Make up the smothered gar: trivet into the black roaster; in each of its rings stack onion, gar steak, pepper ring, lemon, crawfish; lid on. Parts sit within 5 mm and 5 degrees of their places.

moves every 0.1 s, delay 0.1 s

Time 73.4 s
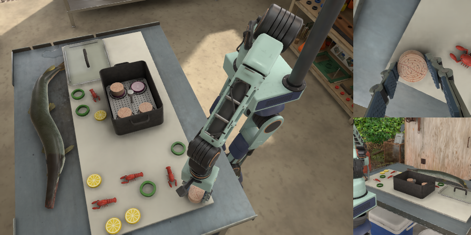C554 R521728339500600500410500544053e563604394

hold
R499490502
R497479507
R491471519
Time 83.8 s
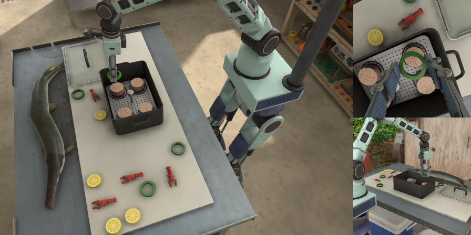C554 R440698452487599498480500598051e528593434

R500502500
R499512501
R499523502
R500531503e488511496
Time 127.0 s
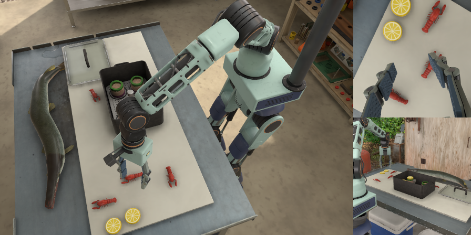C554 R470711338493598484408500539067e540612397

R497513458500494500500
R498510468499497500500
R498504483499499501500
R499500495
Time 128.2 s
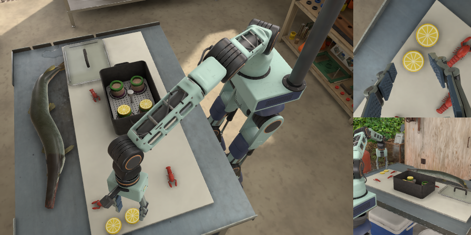C554 R469721321494599484405500532067e534629391

R500519500
R500513500500500500479
R500506500
R500503500
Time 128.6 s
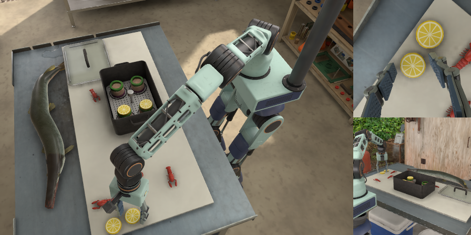C554 R469728321494599484405500532063e534631390

hold
R500501500
hold
hold
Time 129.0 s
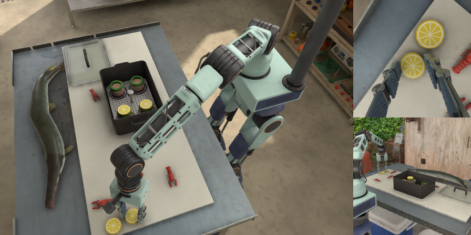C554 R469729321494598484405500532047e534632390

hold
hold
R500490502e504495500
R499479507e505486503
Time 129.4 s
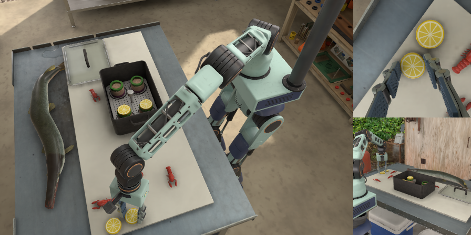C554 R469729321495599484405500532047e534631390

R495470521e505471511
R492470536e504463517
R489473547500502500500
R490479550
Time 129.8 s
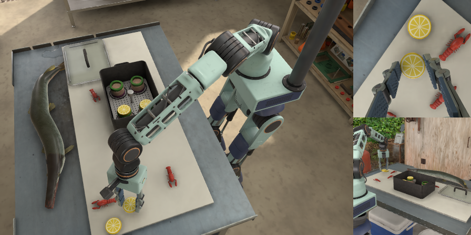C554 R466717332494598483405500532047e536616397

R490482552500503499500
R489483552501503499500
R488482552501503500500
R489482552501504500500e502478522
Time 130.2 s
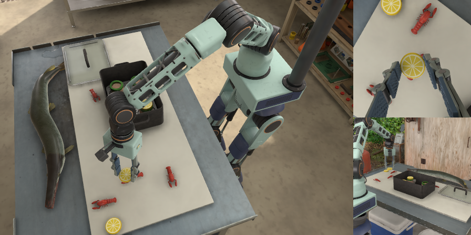C554 R462709355494598483407500536047e537603408

R489482552501504499500e502480522
R489483551501504499500e501482522
R489483552500504500500e501484523
R489483552500504500500
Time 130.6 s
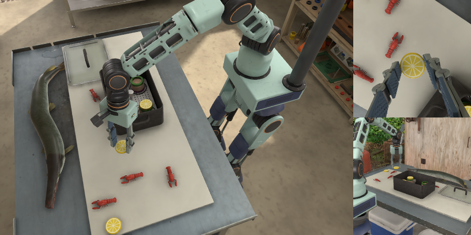C554 R457701377493598484409500542047e538594418

R489487553501504500500
R488492553501503499500
R488497553501503499500
R488499554500504500500
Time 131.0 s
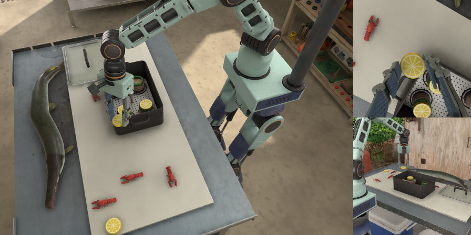C554 R452696400492598484411500546047e536590428

R489500554500504500500
R489500555501504500500e492498515
R488501554501504500500e491500513
R488503553501504500500e488502515
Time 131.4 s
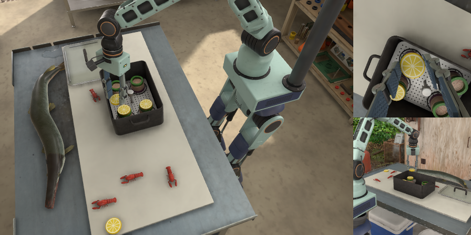C554 R447696424491598485414500552047e532589435

R488504555e486504518
R489505551500502500500e486505517
R491504542
R493503531
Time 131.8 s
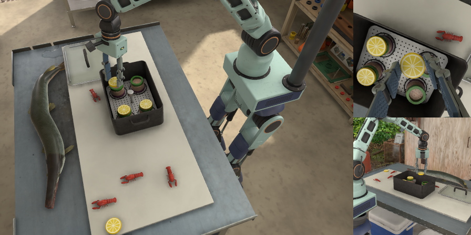C554 R442698447491598485417500555047e526591443

R496502517
hold
hold
hold
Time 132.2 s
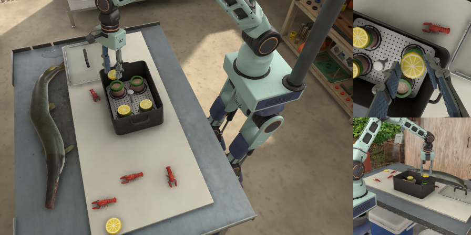C554 R440698453491598485416500555047e525592445

R501509499
R501520499
R501527499
R501527499
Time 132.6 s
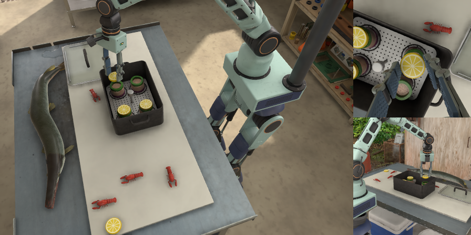C554 R441704453491599486417500555047e523594444

R500521499
R500514500500500500514
R500507501
R500503500
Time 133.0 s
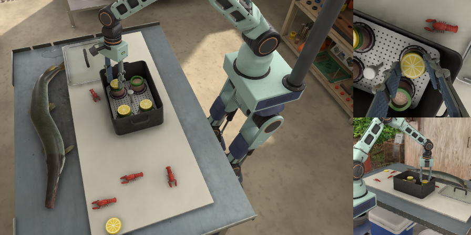C554 R441712452491599486417500555051e520596444

hold
hold
hold
hold
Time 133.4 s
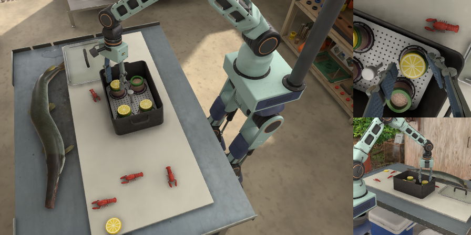C554 R441713452491599486417500555061e520596444

hold
hold
R500490500
R501478499
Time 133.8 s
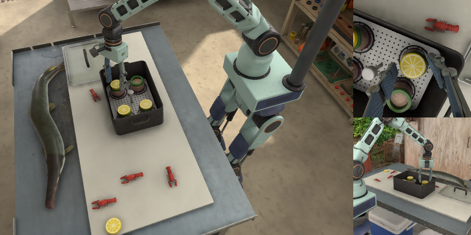C554 R441712452491599485417500555061e520596444

R501466491e516488494
R502463479500500500505
R504474463
R505490452499500501500
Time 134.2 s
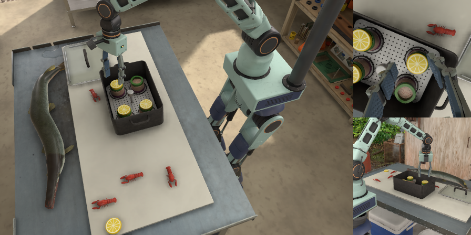C554 R441698446490598485417500555064e527591441

R505498446498499501500
R505499445498498501500
R505499446498498501500e508501482
R506500446497498502500e508502482
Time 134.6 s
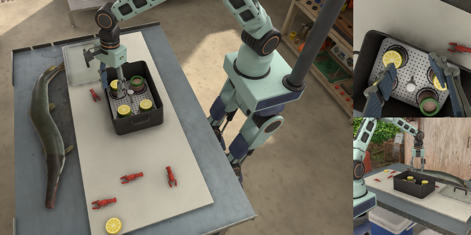C554 R444697423489598483416500554066e532590434

R506501446497498502500
R505501447497498501500
R505505447497498501500
R505509446497498502500
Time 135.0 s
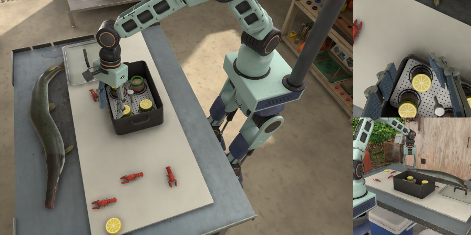C554 R446697400488597479414500551066e534592427

R506511446497498502500
R505510447497498502500e501511479
R505511447497498502500e501513478
R505511447497499502500e500515479
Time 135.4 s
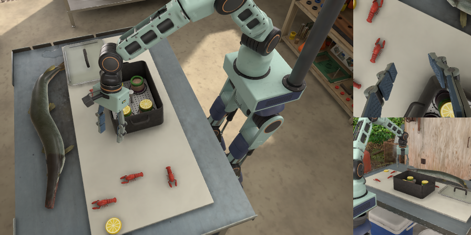C554 R448702376486596475413500549066e534597417

R505511447496499502500e499516480
R505511447496498502500e499517479
R505511447497498502500
R505511447497498501500
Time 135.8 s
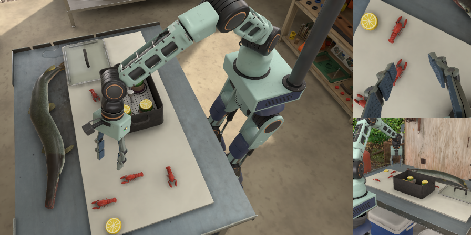C554 R451707353484594471412500547066e534605408

R505512446497498501500
R505512447497499502500
R506511448497499502500
R505510450
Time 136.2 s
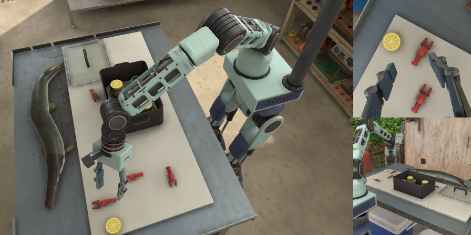C554 R453712330484593467411500545066e533617399

R503509458
R502506469
R501502484
hold
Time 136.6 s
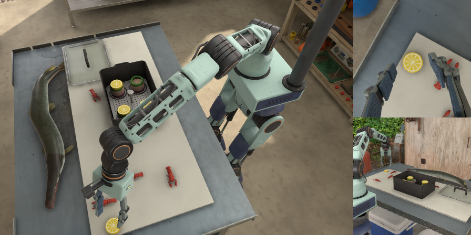C554 R455715314483593467410500544066e531628393

hold
R500500500
R500502500
R499509500
